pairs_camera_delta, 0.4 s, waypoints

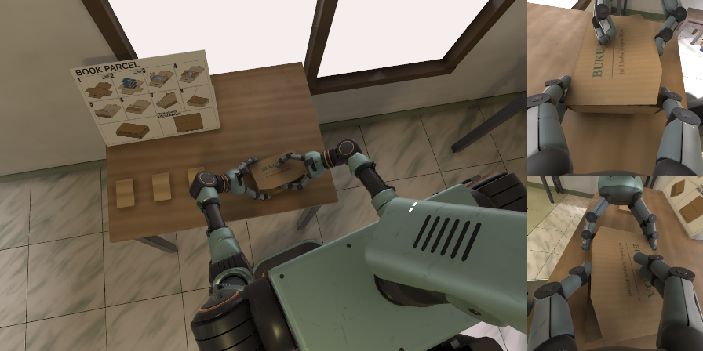R 69 -2 1154, -87 31 40, -28 -95 12, 61, tips 0 -40 146, 12 33 146, -12 44 147. L -12 12 1177, 73 -9 67, 36 89 -28, 121, tips 0 70 146, 12 -67 147, -12 -69 146. Base. Camera 1151, 2 -32 -95

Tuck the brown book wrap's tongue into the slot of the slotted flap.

R: position x=+12 y=+5 z=+3 rotation rx=-0.8 ry=+0.9 rz=-0.1 grip=-15 thumb thumb_x=+0 thumb_y=+3 thumb_z=+0 index index_x=+0 index_y=+2 index_z=+0 middle middle_x=+0 middle_y=-5 middle_z=+0 | L: position x=-1 y=+0 z=+1 rotation rx=+0.0 ry=-0.3 rz=+0.1 grip=-14 thumb thumb_x=+0 thumb_y=-11 thumb_z=+3 index index_x=+0 index_y=+14 index_z=+3 middle middle_x=+0 middle_y=+8 middle_z=+3 | base forward=+0 left=+0 turn_left=+0.0
